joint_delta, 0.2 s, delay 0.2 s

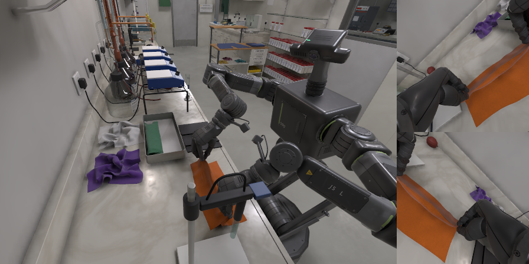R joints 113 13 -93 102 -118 80 -98, 512 59 62, 9 1 -100, 98 17 9, 0, tips 15 36 125, 21 48 125, 4 48 125, -12 47 122, -28 49 109. L joints 100 68 -77 121 67 -74 49, 501 268 63, 9 -1 -100, -99 9 -9, 0, tips 15 -39 125, 22 -51 126, 4 -50 125, -13 -47 122, -28 -49 110. Torso joints 207. Base. Camera 675 561 547, -23 -79 -57, -96 26 2

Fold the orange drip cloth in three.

R496507489574469523568500t501512496i499492497m500498500r500500500l500501500 L476543500574470514541500t501485495i499508497m501503499r500500500l500500500 B500500500
